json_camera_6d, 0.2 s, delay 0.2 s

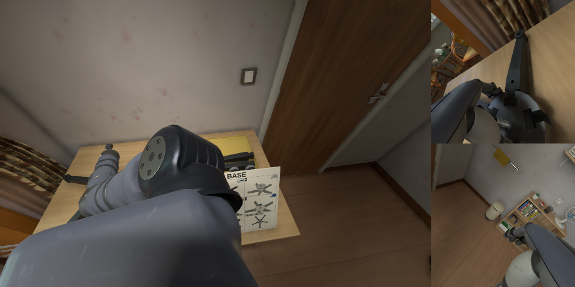R 490 341 12, 0 67 74, 95 -23 21, 96, tips 15 -12 123, 21 106 124, 4 106 125, -13 107 122, -28 104 102. L -554 210 814, 0 67 74, 93 -27 24, 82, tips 18 3 125, 23 -95 126, 5 -94 125, -10 -40 61, -21 -40 56. Base. Head 72 48. Camera 786, 0 -67 -74
{"right": {"position": [0.490, 0.341, 0.012], "rotation": [-0.315, -0.706, 0.635, 0.949, -0.234, 0.211], "gripper": 0.096, "thumb": [0.015, -0.012, 0.123], "index": [0.021, 0.106, 0.124], "middle": [0.004, 0.106, 0.125], "ring": [-0.013, 0.107, 0.122], "little": [-0.028, 0.104, 0.102]}, "left": {"position": [-0.554, 0.210, 0.814], "rotation": [-0.365, -0.690, 0.625, 0.931, -0.272, 0.244], "gripper": 0.082, "thumb": [0.018, 0.003, 0.125], "index": [0.023, -0.095, 0.126], "middle": [0.005, -0.094, 0.125], "ring": [-0.010, -0.040, 0.061], "little": [-0.021, -0.040, 0.056]}, "base": [0.000, 0.000, 0.000], "head": [1.250, 0.838]}

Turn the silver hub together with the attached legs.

{"right": {"position": [0.489, 0.340, 0.012], "rotation": [-0.315, -0.706, 0.635, 0.949, -0.235, 0.210], "gripper": 0.096, "thumb": [0.015, -0.012, 0.123], "index": [0.021, 0.106, 0.124], "middle": [0.004, 0.106, 0.125], "ring": [-0.013, 0.107, 0.122], "little": [-0.028, 0.104, 0.102]}, "left": {"position": [-0.557, 0.204, 0.819], "rotation": [0.113, -0.741, 0.662, 0.994, 0.084, -0.077], "gripper": 0.067, "thumb": [0.013, -0.038, 0.122], "index": [0.023, -0.074, 0.127], "middle": [0.007, -0.077, 0.123], "ring": [-0.010, -0.041, 0.058], "little": [-0.021, -0.041, 0.053]}, "base": [0.000, 0.000, 0.001], "head": [1.250, 0.838]}
